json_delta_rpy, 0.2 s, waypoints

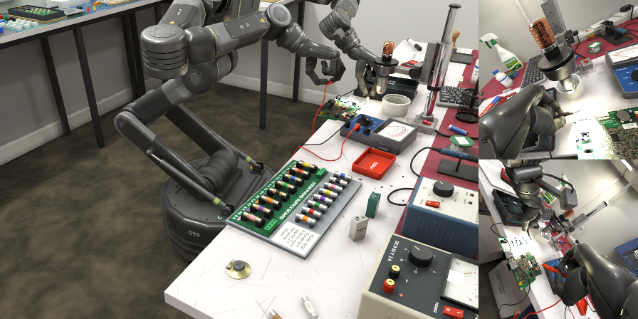R 446 -248 100, 32 -9 -94, 89 37 26, 0, tips 18 40 106, 18 57 108, 6 45 63, -10 43 56, -22 42 50. L 536 -84 34, 14 -20 -97, -99 -11 -12, 0, tips 16 -37 124, 17 -55 126, 6 -45 63, -10 -43 55, -22 -42 51. Base. Camera 632 -1296 516, -33 78 -53, 92 39 -1

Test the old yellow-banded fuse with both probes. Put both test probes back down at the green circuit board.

{"right": {"position": {"x": 0.1, "y": -0.1, "z": 0.0}, "thumb": {"thumb_x": 0.5, "thumb_y": 4.3, "thumb_z": -2.2}, "index": {"index_x": 0.8, "index_y": -4.7, "index_z": -2.4}, "middle": {"middle_x": 0.0, "middle_y": -0.7, "middle_z": -0.4}, "ring": {"ring_x": -0.1, "ring_y": 0.2, "ring_z": -0.2}, "little": {"little_x": 0.3, "little_y": 0.0, "little_z": 0.0}}, "left": {"position": {"x": -0.2, "y": 0.4, "z": -8.4}, "rotation": {"roll": -0.3, "pitch": -0.1, "yaw": 0.3}, "thumb": {"thumb_x": 1.5, "thumb_y": -7.9, "thumb_z": -2.6}, "index": {"index_x": 1.0, "index_y": 8.3, "index_z": -2.9}, "middle": {"middle_x": -0.1, "middle_y": 0.5, "middle_z": 0.6}, "ring": {"ring_x": -0.1, "ring_y": -0.2, "ring_z": -0.2}, "little": {"little_x": 0.3, "little_y": 0.0, "little_z": -0.1}}, "base": {"forward": 0.0, "left": -0.1, "turn_left": 0.0}}
